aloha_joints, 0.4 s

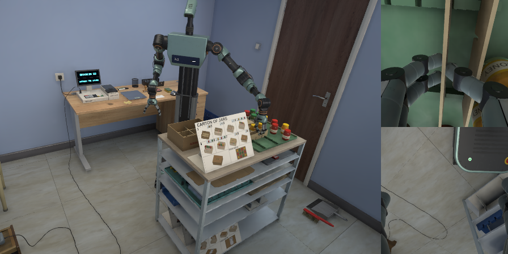R joints -52 11 113 8 -60 -90, 98 -277 802, 0 1 -100, -9 100 1, 126, tips 0 -75 146, 12 74 147, -12 74 147. L joints 9 51 56 50 -73 20, 408 657 918, 6 6 -100, -70 -71 -9, 0, tips 0 7 145, 12 -8 146, -12 -8 146. Torso joints 886. Base. Camera 2151 357 1751, -89 -11 -45, -17 98 9
[0.158, 0.886, 0.978, 0.872, -1.267, 0.341, 0.00, 0.000, 0.007, 0.145, 0.012, -0.008, 0.146, -0.012, -0.008, 0.146, -0.914, 0.190, 1.966, 0.144, -1.044, -1.578, 1.00, 0.000, -0.075, 0.146, 0.012, 0.074, 0.147, -0.012, 0.074, 0.147, 0.886, 0.000, 0.000, 0.000]

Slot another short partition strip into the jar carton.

[0.131, 0.923, 1.039, 0.905, -1.296, 0.375, 0.00, 0.000, -0.019, 0.129, 0.012, 0.012, 0.136, -0.012, 0.011, 0.136, -0.914, 0.190, 1.966, 0.144, -1.044, -1.578, 1.00, 0.000, -0.075, 0.146, 0.012, 0.074, 0.147, -0.012, 0.074, 0.147, 0.886, 0.000, 0.000, 0.000]
